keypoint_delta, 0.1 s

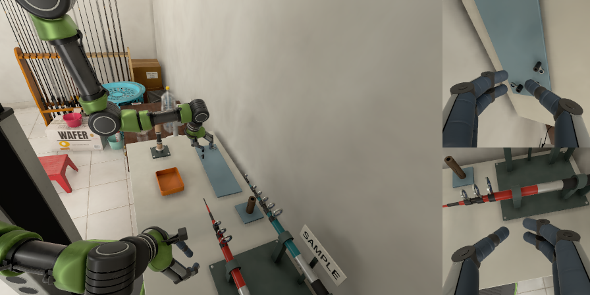R -30 570 266, 61 78 16, 28 -2 -96, 20, tips 0 -19 145, 12 18 146, -12 17 147. L -18 659 862, 44 86 25, -89 44 7, 24, tips 0 21 145, 12 -20 146, -12 -20 146. Base. Camera 747, 5 61 79, 100 -9 0

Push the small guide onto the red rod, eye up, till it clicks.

R500500500499500504501500496t500500500i500500500m500500500 L531515547467494533464509535t500500500i500500500m500500500 B500500500
